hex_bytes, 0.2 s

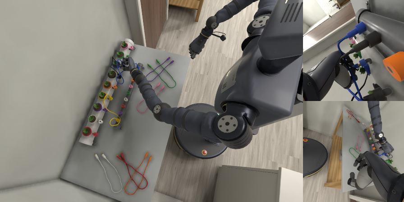R 243 966 651, 0 100 0, -71 0 -70, 12, tips 18 28 107, 18 66 108, 6 44 74, -10 41 66, -21 39 60. L -264 974 618, -94 17 30, -30 1 -95, 0, tips 17 -37 105, 19 -58 108, 6 -45 62, -10 -43 56, -22 -42 51. Base. Camera 1106, -5 94 33, 100 5 0

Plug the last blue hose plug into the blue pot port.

800800800800800800E188008008008008008008008008008008008008008008008098087FF800800800FFF800800800800800800800800800800800800800800800800800800
